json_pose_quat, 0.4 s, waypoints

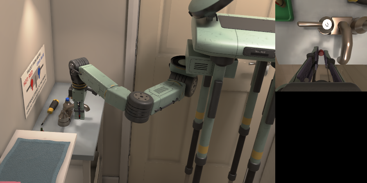R 678 91 66, 0 0 -100, 8 -100 0, 16. Camera 331 1394 954, 6 -87 -49, -99 -10 6
{"arm": {"position": [0.678, 0.091, 0.066], "rotation": [0.000, 0.999, 0.042, 0.001], "gripper": 0.016}}

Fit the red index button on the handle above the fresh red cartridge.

{"arm": {"position": [0.740, 0.085, 0.106], "rotation": [-0.001, 0.999, 0.043, 0.000], "gripper": 0.000}}
